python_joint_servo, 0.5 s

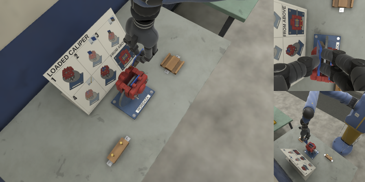R joints 119 31 -119 83 -76 21 -48, 913 -250 317, 11 -1 -99, -98 -14 -11, 0, tips 0 -10 176, 15 10 178, -15 10 178. Torso joints 663. Base. Camera 636 44 926, 27 -27 -92, -73 -68 -1
arm.servo_j([2.085, 0.534, -2.079, 1.457, -1.322, 0.361, -0.830])
arm.gripper.move(0.000)
arm.move_thumb(0.000, -0.010, 0.176)
arm.move_index(0.015, 0.010, 0.178)
arm.move_middle(-0.015, 0.010, 0.178)
torso.move(0.663)
base.move(0.000, 0.000, 0.000)

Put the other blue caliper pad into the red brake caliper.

arm.servo_j([2.107, 0.319, -2.250, 1.272, -1.319, 0.679, -0.867])
arm.move_thumb(0.000, 0.019, 0.160)
arm.move_index(0.015, -0.013, 0.167)
arm.move_middle(-0.015, -0.013, 0.167)
